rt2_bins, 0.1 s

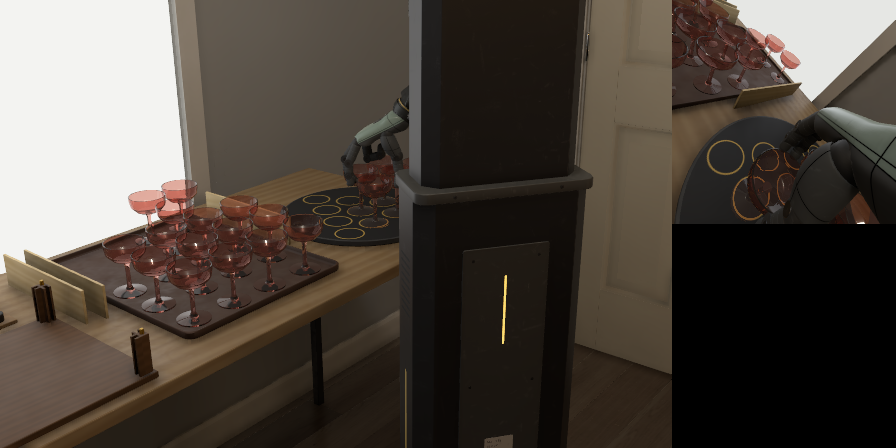R 611 -12 902, 0 0 -100, 50 86 0, 90, tips 20 1 148, 31 111 150, 8 110 150, -13 49 73. Camera -1223 453 1509, 92 -19 -35, -21 -98 -3

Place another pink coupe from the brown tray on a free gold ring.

0 128 128 128 128 128 128 55 128 128 128 128 128 128 128 128 128 128 128 129
